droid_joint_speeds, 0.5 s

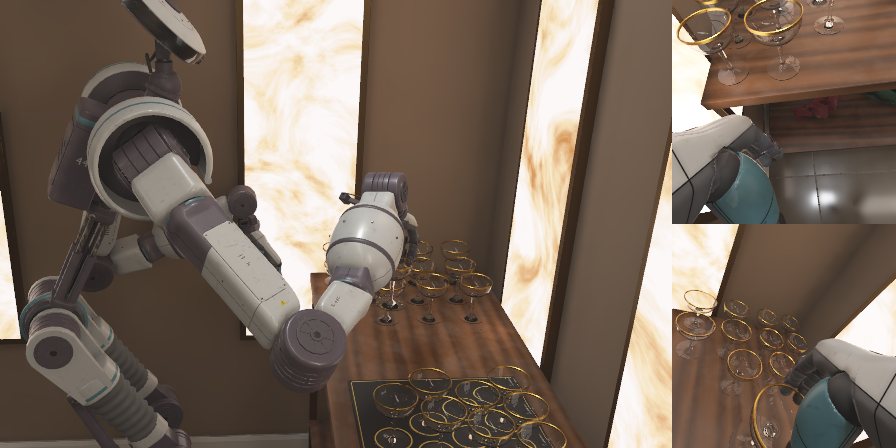R joints 60 51 -35 126 58 -77 14, 617 -165 968, 1 0 -100, 77 63 0, 74, tips 22 10 153, 30 105 155, 6 104 154. L joints 5 14 4 136 24 -104 23, 365 209 747, -42 -26 -87, -89 -8 46, 119, tips 21 14 152, 30 -130 154, 6 -130 154. Torso joints 468. Base. Camera -86 -1654 1732, 32 87 -38, 94 -33 4

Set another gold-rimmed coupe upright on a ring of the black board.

[-0.16, 0.33, 0.19, -0.33, 0.49, 0.32, -0.65, 0.50, 0.000, 0.000, 0.000, 0.000, 0.000, 0.000, 0.000, 0.000, 0.000, 0.01, 0.00, 0.00, 0.01, 0.00, -0.01, 0.00, 0.00, 0.000, 0.000, 0.000, 0.000, 0.000, 0.000, 0.000, 0.000, 0.000, -0.003, 0.000, 0.000, 0.000]
